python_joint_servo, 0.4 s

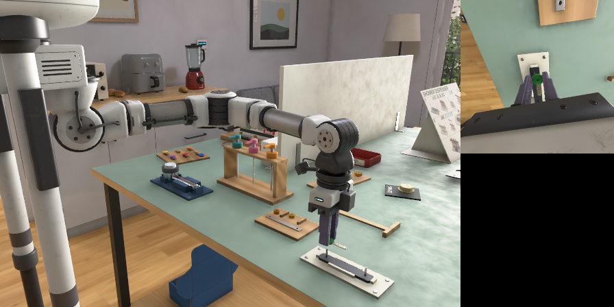R joints 10 91 91 87 89 89 165, 574 -459 909, 0 1 -100, 99 13 0, 22. Torso joints 653. Base. Camera -53 -832 1317, 65 70 -30, 73 -68 -1
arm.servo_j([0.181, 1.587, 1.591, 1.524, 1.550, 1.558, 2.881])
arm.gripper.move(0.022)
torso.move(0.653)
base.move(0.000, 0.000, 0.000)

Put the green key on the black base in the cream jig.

arm.servo_j([0.188, 1.571, 1.607, 1.534, 1.565, 1.542, 2.869])
arm.gripper.move(0.000)
